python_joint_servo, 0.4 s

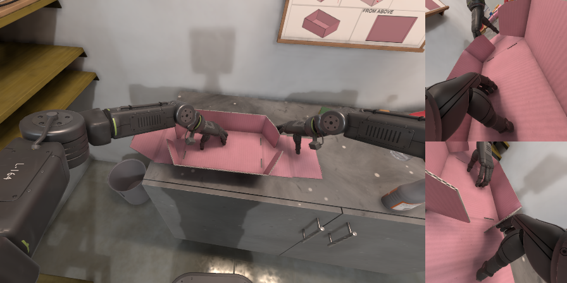R joints 84 54 -112 87 102 -27 -22, 559 -245 838, 0 0 -100, 71 71 0, 81, tips 12 -11 103, 18 89 104, 3 89 105, -10 90 102, -24 88 86. L joints 75 22 -102 70 103 -35 -33, 566 11 814, 0 -1 -100, -33 94 -1, 70, tips 13 3 104, 18 -80 106, 4 -79 104, -11 -82 102, -24 -82 89. Torso joints 717. Base. Head 2 51. Camera 123 1 1382, 63 2 -78, 3 -100 0
right.servo_j([1.467, 0.944, -1.952, 1.514, 1.787, -0.478, -0.383])
right.gripper.move(0.081)
right.move_thumb(0.012, -0.011, 0.103)
right.move_index(0.018, 0.089, 0.104)
right.move_middle(0.003, 0.089, 0.105)
right.move_ring(-0.010, 0.090, 0.102)
right.move_little(-0.024, 0.088, 0.086)
left.servo_j([1.309, 0.390, -1.773, 1.227, 1.801, -0.617, -0.583])
left.gripper.move(0.070)
left.move_thumb(0.013, 0.003, 0.104)
left.move_index(0.018, -0.080, 0.106)
left.move_middle(0.004, -0.079, 0.104)
left.move_ring(-0.011, -0.082, 0.102)
left.move_little(-0.024, -0.082, 0.089)
torso.move(0.717)
base.move(0.000, 0.000, 0.000)
head.move(0.027, 0.894)

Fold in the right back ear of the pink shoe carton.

right.servo_j([1.481, 0.785, -1.935, 1.457, 1.779, -0.516, -0.334])
right.move_little(-0.023, 0.088, 0.086)
left.servo_j([1.288, 0.366, -1.784, 1.183, 1.799, -0.624, -0.597])
left.gripper.move(0.068)
left.move_thumb(0.013, 0.000, 0.105)
left.move_middle(0.003, -0.081, 0.105)
left.move_ring(-0.011, -0.081, 0.102)
torso.move(0.715)
head.move(0.028, 0.893)
